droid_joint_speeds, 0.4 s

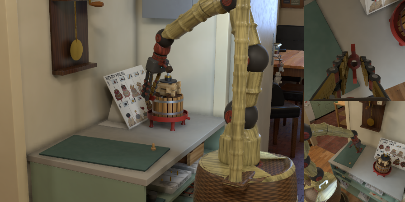R joints 17 -11 23 108 4 41 -3, 528 -140 235, 32 -5 -95, -29 -96 -5, 26. Torso joints 71. Base. Camera -570 1663 715, 50 -83 -24, -86 -52 0

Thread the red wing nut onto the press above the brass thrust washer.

[0.34, 0.45, -0.23, -0.62, -0.07, 0.60, 0.15, 0.99, 0.000, 0.000, 0.000, 0.000]
